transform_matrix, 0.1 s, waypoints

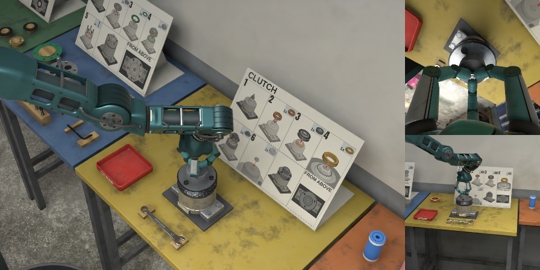R 570 44 971, 0 0 -100, 69 -73 0, 8, tips 0 -13 136, 11 6 136, -11 6 136. Camera 442 -976 2177, 10 69 -72, 99 -14 0
matrix: 0.726 0.687 -0.004 0.570 0.687 -0.726 0.002 0.044 -0.002 -0.004 -1.000 0.971; gripper: 0.008; thumb: 0.000 -0.013 0.136; index: 0.011 0.006 0.136; middle: -0.011 0.006 0.136

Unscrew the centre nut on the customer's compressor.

matrix: 0.739 0.674 -0.003 0.570 0.674 -0.739 0.002 0.042 -0.001 -0.004 -1.000 0.970; gripper: 0.006; index: 0.012 0.006 0.136; middle: -0.012 0.006 0.136
